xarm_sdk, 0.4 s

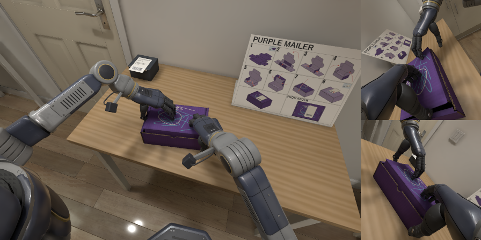R 433 28 873, 25 14 -96, 82 49 29, 84, tips 15 0 125, 20 98 124, 3 98 123, -13 95 122, -28 95 107. L 483 179 880, 3 -14 -99, -23 96 -14, 81, tips 14 1 122, 22 -96 124, 4 -94 125, -12 -93 121, -28 -94 107. Base. Head 12 52. Camera 102 18 1386, 60 13 -79, 21 -98 0
right.set_servo_cartesian([433.2, 27.9, 873.3, 163.4, 0.3, 120.8])
right.set_gripper_position(740)
right.move_thumb(14.8, -0.4, 124.7)
right.move_index(20.4, 98.0, 124.4)
right.move_middle(3.3, 98.4, 123.4)
right.move_ring(-12.6, 94.9, 121.7)
right.move_little(-27.9, 94.6, 107.2)
left.set_servo_cartesian([483.1, 179.3, 880.2, -171.8, 0.1, -166.4])
left.set_gripper_position(720)
left.move_thumb(14.0, 1.0, 122.0)
left.move_index(22.0, -96.5, 124.3)
left.move_middle(4.1, -94.1, 124.6)
left.move_ring(-12.3, -92.8, 121.4)
left.move_little(-28.0, -94.0, 107.5)
base.move(0.0, 0.0, 0.0)
head.move(12.0, 51.9)

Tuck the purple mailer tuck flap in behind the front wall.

right.set_servo_cartesian([431.7, 28.8, 857.0, 165.9, 0.0, 121.0])
right.set_gripper_position(608)
right.move_thumb(15.0, -0.1, 124.7)
right.move_index(21.6, 89.0, 126.4)
right.move_middle(4.2, 90.6, 126.4)
right.move_ring(-12.8, 95.2, 121.1)
right.move_little(-28.0, 95.0, 107.3)
left.set_servo_cartesian([480.6, 179.3, 869.1, -178.0, 0.2, -166.6])
left.set_gripper_position(762)
left.move_thumb(14.7, 12.4, 119.6)
left.move_index(21.0, -87.2, 126.2)
left.move_middle(4.1, -90.9, 125.6)
left.move_ring(-12.2, -92.4, 122.0)
left.move_little(-27.2, -93.2, 107.3)
base.move(0.0, -0.1, 0.0)
